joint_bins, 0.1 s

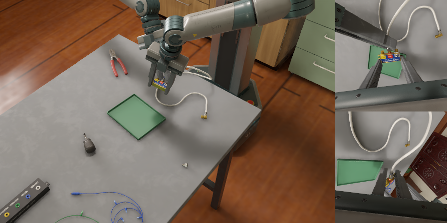R joints 84 15 -91 102 -118 50 -95, 622 174 136, 31 62 -73, -28 79 55, 22. L joints 112 36 -122 94 112 -59 67, 671 194 141, 8 -21 -97, -33 92 -22, 54. Torso joints 665. Camera 1288 821 1020, -48 -45 -76, -69 72 0

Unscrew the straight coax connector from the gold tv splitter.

121 132 131 127 132 116 124 45 121 138 135 131 131 139 119 88 128
